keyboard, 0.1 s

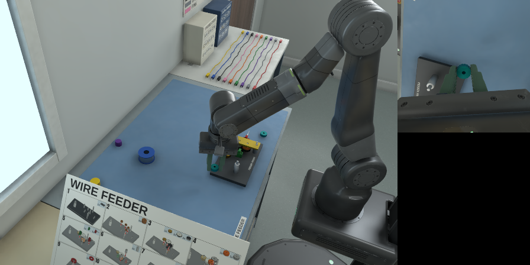R 102 754 740, -1 100 -1, -100 -1 -1, 24. Base. Camera 1688, 4 64 77, 100 -7 0

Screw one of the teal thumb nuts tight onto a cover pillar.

> d7 r4 w19 q6 x9
